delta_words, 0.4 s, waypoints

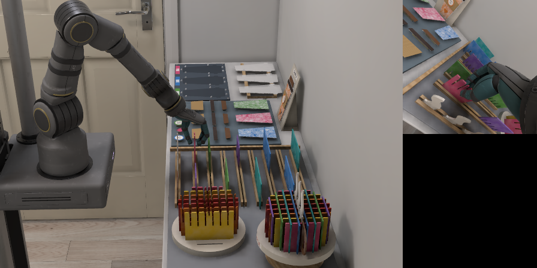R -23 919 1612, 0 100 0, 100 0 3, 12, tips 13 27 105, 17 52 105, 3 52 105. Base. Camera 1811, 0 49 87, 100 0 0

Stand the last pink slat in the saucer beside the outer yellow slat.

R down 2 tipaway 0 close 10t500508499i500492499m500492498 B500500500
